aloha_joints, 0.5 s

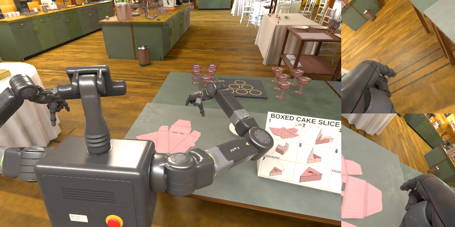R joints 86 55 -58 90 89 -64 -23, 613 -257 919, 22 2 -98, 61 77 16, 72, tips 15 -12 123, 15 106 124, 6 43 74, -10 40 66, -21 39 60. L joints 62 80 -7 132 88 -102 44, 372 340 1008, 0 0 -100, -100 0 0, 72, tips 15 12 123, 16 -105 124, 6 -43 75, -10 -40 66, -22 -39 60. Torso joints 169. Base. Camera -343 -259 1508, 83 12 -54, 12 -99 -3
[1.080, 1.401, -0.125, 2.305, 1.534, -1.775, 0.764, 0.75, 0.015, 0.012, 0.123, 0.016, -0.105, 0.124, 0.006, -0.043, 0.075, -0.010, -0.040, 0.066, -0.022, -0.039, 0.060, 1.497, 0.960, -1.009, 1.571, 1.561, -1.111, -0.410, 0.75, 0.015, -0.012, 0.123, 0.015, 0.106, 0.124, 0.006, 0.043, 0.074, -0.010, 0.040, 0.066, -0.021, 0.039, 0.060, 0.169, 0.000, 0.000, 0.000]

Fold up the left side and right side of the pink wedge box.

[1.079, 1.401, -0.125, 2.306, 1.533, -1.774, 0.764, 0.75, 0.015, 0.012, 0.123, 0.016, -0.106, 0.124, 0.006, -0.044, 0.075, -0.010, -0.040, 0.067, -0.021, -0.039, 0.060, 1.488, 0.993, -0.985, 1.523, 1.745, -1.284, -0.518, 0.75, 0.015, -0.012, 0.123, 0.015, 0.106, 0.124, 0.006, 0.044, 0.075, -0.010, 0.040, 0.066, -0.021, 0.039, 0.060, 0.169, 0.000, 0.000, 0.000]
